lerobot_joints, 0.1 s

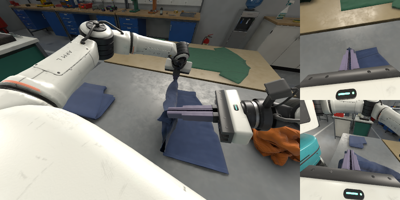R joints 75 44 -77 121 -55 41 -46, 322 71 270, -21 90 -38, 97 23 0, 3. L joints 97 23 -110 72 -110 62 -109, 693 176 133, 52 12 -84, 22 -98 0, 6. Torso joints 365. Base. Head 31 49. Camera 137 40 531, 56 34 -75, 51 -86 0
{"right_j1.pos": 75.1, "right_j2.pos": 44.1, "right_j3.pos": -77.0, "right_j4.pos": 120.5, "right_j5.pos": -55.4, "right_j6.pos": 41.0, "right_j7.pos": -46.4, "right_grip.pos": 3, "left_j1.pos": 97.1, "left_j2.pos": 22.7, "left_j3.pos": -109.8, "left_j4.pos": 71.7, "left_j5.pos": -109.6, "left_j6.pos": 61.8, "left_j7.pos": -109.3, "left_grip.pos": 5, "t1.pos": 364.9, "forward.pos": 0.0, "left.pos": 0.0, "turn_left.pos": 0.0, "pan.pos": 30.9, "tilt.pos": 49.0}

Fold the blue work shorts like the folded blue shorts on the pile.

{"right_j1.pos": 74.4, "right_j2.pos": 44.3, "right_j3.pos": -76.9, "right_j4.pos": 120.5, "right_j5.pos": -55.2, "right_j6.pos": 41.0, "right_j7.pos": -47.0, "right_grip.pos": 0, "left_j1.pos": 97.1, "left_j2.pos": 22.7, "left_j3.pos": -109.8, "left_j4.pos": 71.6, "left_j5.pos": -109.7, "left_j6.pos": 61.8, "left_j7.pos": -109.2, "left_grip.pos": 6, "t1.pos": 364.8, "forward.pos": 0.0, "left.pos": 0.0, "turn_left.pos": 0.0, "pan.pos": 30.9, "tilt.pos": 49.0}
